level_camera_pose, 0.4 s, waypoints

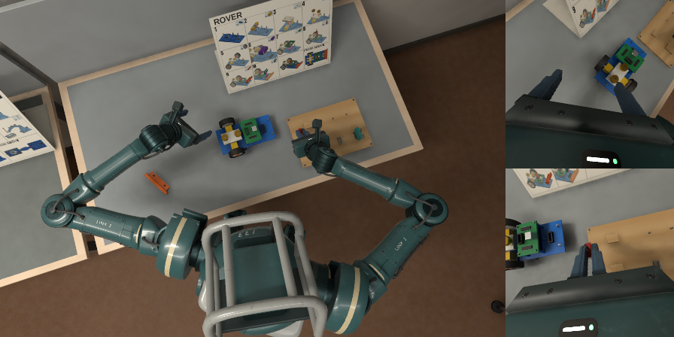R 170 1094 315, -20 77 61, 95 0 31, 9. L -182 1035 330, 41 79 46, 74 0 -67, 97. Base. Camera 2008, 0 99 17, 100 0 0
R542773329480577561595500531009 L454759333541579546574500433097 B500500500

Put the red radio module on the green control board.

R503767330480577561595500532000 L455759333
